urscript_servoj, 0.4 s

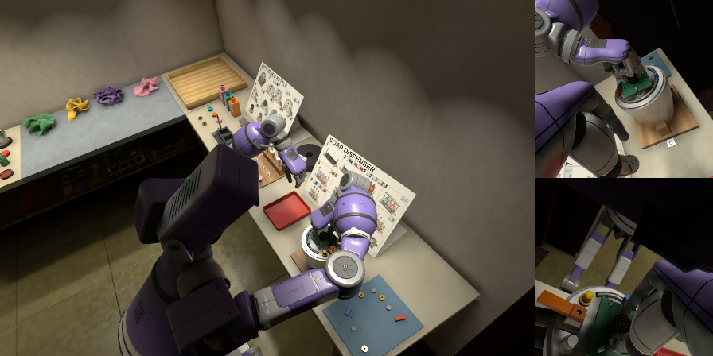R joints 115 15 -88 67 122 -107 -112, 471 -31 197, 2 1 -100, -98 18 -2, 11, tips 15 30 124, 15 66 125, 7 45 63, -10 43 56. L joints 83 43 -29 100 93 -99 -33, 483 173 261, 0 0 -100, -17 98 0, 10, tips 15 -29 124, 16 -65 125, 7 -43 74, -10 -41 65. Torso joints 435. Base. Camera 109 -510 1151, 25 63 -74, 87 -48 -11
servoj([1.9995, 0.2630, -1.5301, 1.1692, 2.1221, -1.8616, -1.9583]) # right
rq_move(226) # right
set_thumb([0.015, 0.030, 0.124]) # right
set_index([0.015, 0.066, 0.125]) # right
set_middle([0.007, 0.045, 0.063]) # right
set_ring([-0.010, 0.043, 0.056]) # right
servoj([1.4454, 0.7521, -0.4980, 1.7485, 1.6291, -1.7257, -0.5761]) # left
rq_move(228) # left
set_thumb([0.015, -0.029, 0.124]) # left
set_index([0.016, -0.065, 0.125]) # left
set_middle([0.007, -0.043, 0.074]) # left
set_ring([-0.010, -0.041, 0.065]) # left
set_torso([0.435])
set_base([0.000, 0.000, 0.0000])

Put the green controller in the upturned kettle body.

servoj([1.9996, 0.2636, -1.5301, 1.1704, 2.1215, -1.8608, -1.9578]) # right
rq_move(219) # right
set_thumb([0.015, 0.028, 0.124]) # right
set_index([0.015, 0.069, 0.125]) # right
rq_move(229) # left
set_thumb([0.015, -0.030, 0.124]) # left
set_index([0.015, -0.064, 0.125]) # left
set_middle([0.006, -0.043, 0.074]) # left
set_ring([-0.010, -0.041, 0.066]) # left
